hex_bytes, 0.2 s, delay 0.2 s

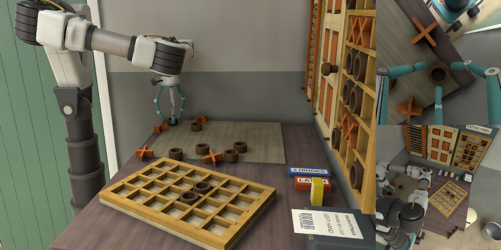R -85 422 1337, 0 100 0, -20 0 98, 58, tips 0 -35 200, 31 18 199, -31 18 200. Base. Camera 458, -1 32 95, 100 4 0

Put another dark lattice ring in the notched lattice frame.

800800800800800800C3B8007FD7F47E67F17F181B7F47F4800800800
